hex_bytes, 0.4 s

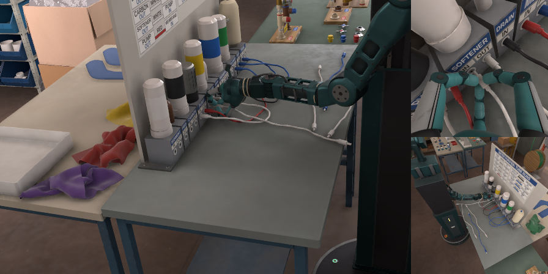R -59 815 1611, -58 64 50, 77 63 8, 10, tips 0 -11 136, 14 8 138, -12 7 138. Base. Camera 850, -6 50 86, 99 12 0

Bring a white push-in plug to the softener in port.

8047D87E692A7D07DFFFF80080080080880880C800800800800800800
